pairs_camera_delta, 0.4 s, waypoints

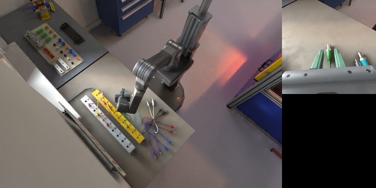R -142 -13 1381, -8 -45 89, 100 -4 7, 28. Base. Camera 1302, 5 -40 -92

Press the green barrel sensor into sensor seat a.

position x=-1 y=+6 z=+15 rotation rx=+0.0 ry=+0.1 rz=-0.1 grip=-28 | base forward=+0 left=+0 turn_left=+0.0
